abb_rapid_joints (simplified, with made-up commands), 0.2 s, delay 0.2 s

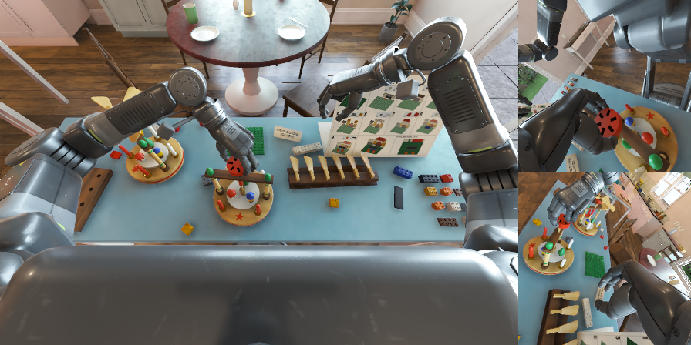R joints 48 48 -30 110 84 -87 -20, 430 -200 333, 1 0 -100, 42 91 0, 22, tips 15 29 125, 24 65 126, 6 65 125, -10 40 66, -21 39 60. L joints 61 37 -65 112 102 -81 -52, 313 59 262, -2 0 -100, 52 85 -2, 51, tips 15 -12 124, 24 -78 125, 6 -78 125, -10 -43 56, -22 -42 51. Torso joints 372. Base. Head 0 62. Camera 56 -1 705, 47 0 -88, 0 -100 0
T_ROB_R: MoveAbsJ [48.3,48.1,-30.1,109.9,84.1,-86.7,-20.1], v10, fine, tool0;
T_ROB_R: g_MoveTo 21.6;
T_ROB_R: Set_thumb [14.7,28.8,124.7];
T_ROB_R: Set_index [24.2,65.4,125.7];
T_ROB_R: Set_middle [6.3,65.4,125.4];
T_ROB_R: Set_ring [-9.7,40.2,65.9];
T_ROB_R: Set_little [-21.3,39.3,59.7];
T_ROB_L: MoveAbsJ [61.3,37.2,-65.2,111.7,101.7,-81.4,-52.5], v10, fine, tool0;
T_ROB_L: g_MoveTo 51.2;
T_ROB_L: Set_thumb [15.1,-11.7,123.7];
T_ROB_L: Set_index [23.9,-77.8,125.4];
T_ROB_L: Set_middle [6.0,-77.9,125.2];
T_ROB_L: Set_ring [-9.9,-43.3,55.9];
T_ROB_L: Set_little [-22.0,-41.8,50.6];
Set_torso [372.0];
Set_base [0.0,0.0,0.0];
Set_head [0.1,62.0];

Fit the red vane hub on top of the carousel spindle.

T_ROB_R: g_MoveTo 21.4;
T_ROB_R: Set_thumb [14.7,28.7,124.7];
T_ROB_R: Set_index [24.2,64.7,125.8];
T_ROB_R: Set_middle [6.3,65.5,125.3];
T_ROB_R: Set_ring [-9.8,40.2,65.4];
T_ROB_R: Set_little [-21.0,39.3,59.0];
T_ROB_L: MoveAbsJ [61.4,37.2,-65.2,111.7,101.7,-81.6,-52.2], v10, fine, tool0;
T_ROB_L: g_MoveTo 55.0;
T_ROB_L: Set_thumb [15.0,-10.4,123.8];
T_ROB_L: Set_index [23.8,-80.2,125.7];
T_ROB_L: Set_middle [5.9,-80.3,125.6];
T_ROB_L: Set_ring [-10.1,-42.7,55.7];
T_ROB_L: Set_little [-21.5,-41.9,50.9];
Set_base [-0.1,0.0,0.0];
